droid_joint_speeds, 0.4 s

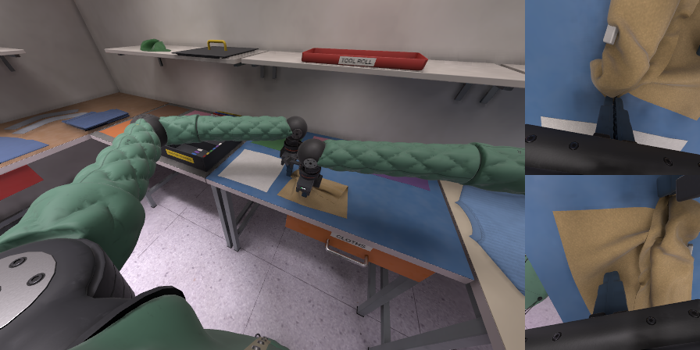R joints 91 23 -99 117 77 -83 8, 628 77 775, 17 -1 -99, 98 -4 17, 0. L joints 82 46 -87 111 83 -89 -28, 723 169 774, 0 0 -100, -100 5 0, 2. Torso joints 503. Base. Camera 139 36 1271, 69 31 -66, 41 -91 0

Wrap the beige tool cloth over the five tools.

[-0.01, 0.00, -0.01, 0.00, -0.01, 0.00, 0.00, 1.00, 0.01, 0.00, -0.01, 0.00, 0.01, 0.01, 0.00, 1.00, 0.006, 0.000, 0.000, 0.000]
